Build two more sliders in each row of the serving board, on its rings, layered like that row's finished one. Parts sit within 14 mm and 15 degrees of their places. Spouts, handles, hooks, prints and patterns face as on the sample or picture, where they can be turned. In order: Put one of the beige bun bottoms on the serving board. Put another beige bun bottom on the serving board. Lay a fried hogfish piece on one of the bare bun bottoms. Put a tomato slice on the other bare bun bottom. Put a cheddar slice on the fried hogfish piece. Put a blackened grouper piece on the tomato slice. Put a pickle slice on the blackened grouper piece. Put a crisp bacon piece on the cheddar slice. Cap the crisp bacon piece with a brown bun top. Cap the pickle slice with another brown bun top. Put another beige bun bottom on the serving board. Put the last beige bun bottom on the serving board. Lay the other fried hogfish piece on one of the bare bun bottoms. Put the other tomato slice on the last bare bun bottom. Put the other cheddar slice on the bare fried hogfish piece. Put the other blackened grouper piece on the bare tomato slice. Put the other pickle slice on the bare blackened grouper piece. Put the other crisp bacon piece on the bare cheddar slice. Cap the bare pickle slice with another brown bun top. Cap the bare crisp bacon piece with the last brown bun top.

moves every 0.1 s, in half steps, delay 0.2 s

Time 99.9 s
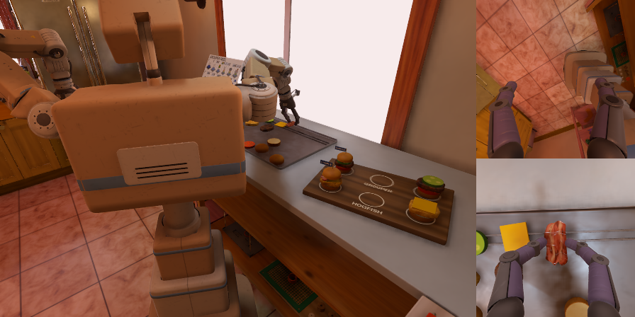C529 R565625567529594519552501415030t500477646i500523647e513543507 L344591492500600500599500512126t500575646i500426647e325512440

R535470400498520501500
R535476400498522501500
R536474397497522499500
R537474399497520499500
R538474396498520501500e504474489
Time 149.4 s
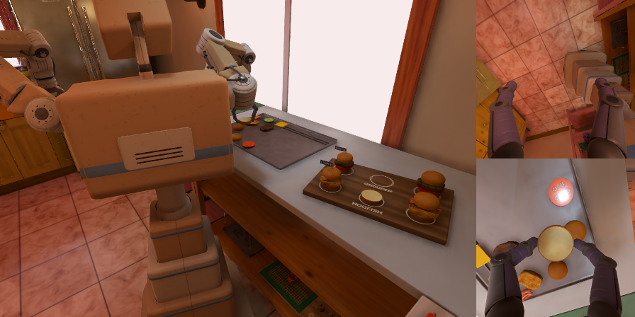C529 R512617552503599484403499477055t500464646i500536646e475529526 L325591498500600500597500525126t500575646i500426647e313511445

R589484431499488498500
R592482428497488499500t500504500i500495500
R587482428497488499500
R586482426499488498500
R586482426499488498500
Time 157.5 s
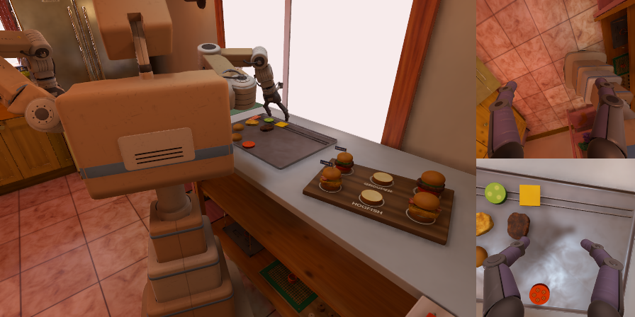C529 R541616559529591529572499430085t500449646i500550646e469543528 L325591498500600500597500525126t500575646i500426647e313512445

R444516586506464499500e489506496
R442516587508464498500e497502499
R444514586508464498500e501506502
R449516581508466498500
R454522574506468499500
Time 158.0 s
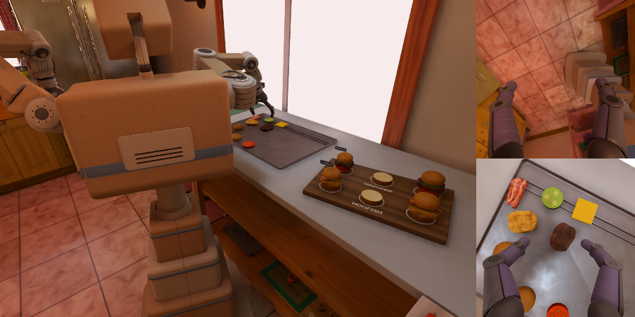C529 R522621585518589542592500461085t500449646i500550646e467545528 L325591498500600500597500525126t500575646i500426647e313511445

R467526554504478500500
R482528531504488500500
R495516513504494500500
hold
hold
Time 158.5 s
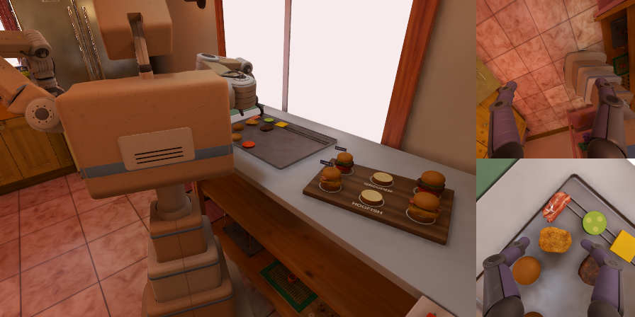C529 R514628598511588547598500478085t500449646i500550646e469551530 L325591498500600500597500525126t500575646i500426647e313512445

R504498498500500500500
R502498499
R504506498500498500500
R505522497500492500500
R507534496500492500500
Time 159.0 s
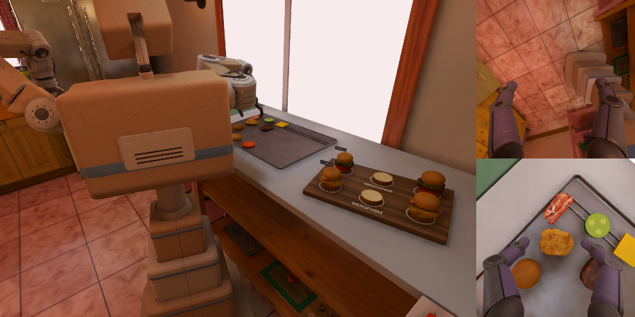C529 R514629598510587547598500479085t500449646i500550646e469551530 L325591498500600500597500525126t500575646i500426647e313512445

R505536497500496500500
R502530499
R501522497
R501512497
hold
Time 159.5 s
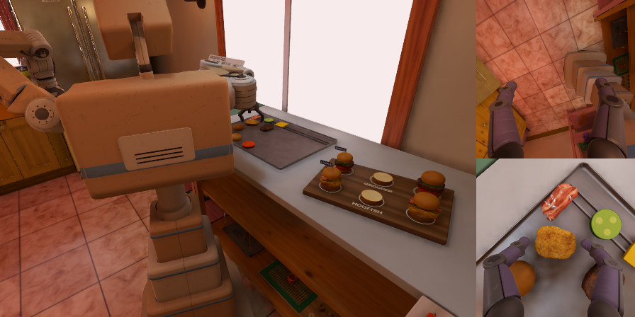C529 R514637598509588547598500482085t500449646i500550646e471557531 L325591498500600500597500525126t500575646i500426647e313512445

hold
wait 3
R504498498
hold
hold
hold
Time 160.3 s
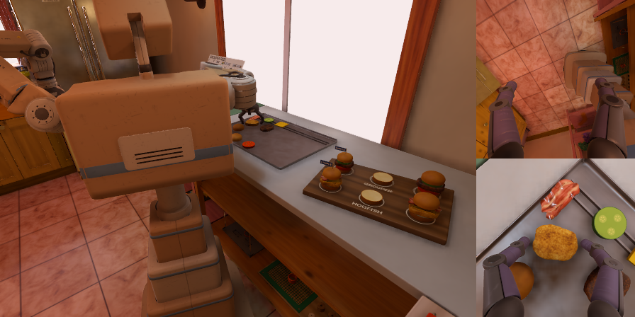C529 R515638598509588548598500482085t500449646i500550646e471558531 L325591498500600500597500525126t500575646i500426647e313512445

Rt500507500i500495500
hold
Ri500495500
Ri500495500
Ri500495500
Rt500495500i500495500
Ri500495500
Ri500495500
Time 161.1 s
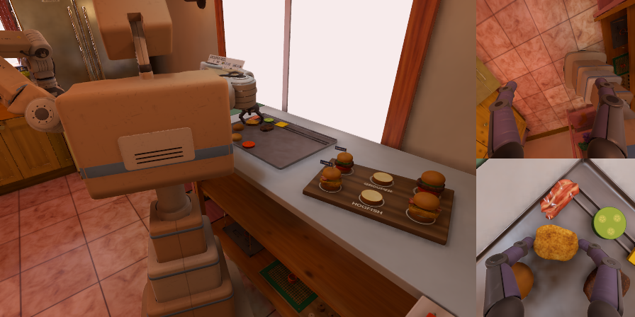C529 R515638598509588548598500482072t500455646i500543646e471558531 L325591498500600500597500525126t500575646i500426647e313512445

Rt500499500i500495500
Ri500495500
Ri500495500
Rt500502500i500499500
Rt500506500i500495499
Rt500508500i500493499
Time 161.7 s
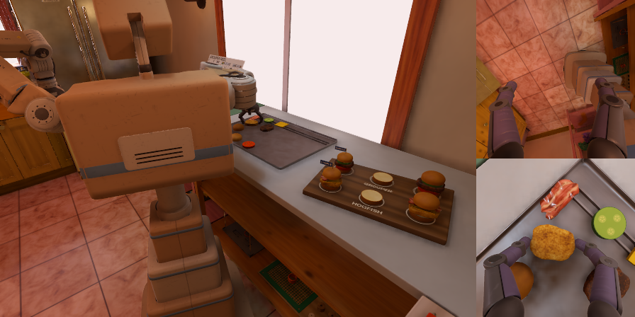C529 R515638598509588548598500482069t500453646i500538646e471558531 L325591498500600500597500525126t500575646i500426647e313512445

R501490497i500492499
R503476496i500491499
R504454496500502500500
R508432494500504500500
R522430480500512500500e499452494
R542444463500526500500
R555464453500536500500
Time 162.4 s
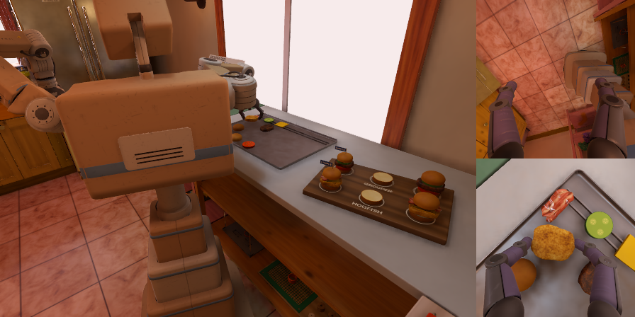C529 R516627598510587548598500480066t500453646i500536646e470550530 L325591498500600500597500525126t500575646i500426647e313511445

R557478449500538500500
R558484447500540500500
R558486447498540501500
R557486445498538501500
R555486444500538500500
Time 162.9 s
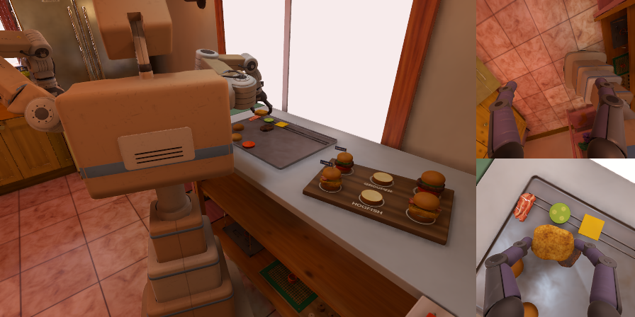C529 R531620585525587542586500449066t500454646i500536646e469545529 L325591498500600500597500525126t500575646i500426647e313511445

R552488443499540498500
R550488444499540498500
R551486441500538500500
R549486442500538500500e515488504
R549486440497538499500e515488504
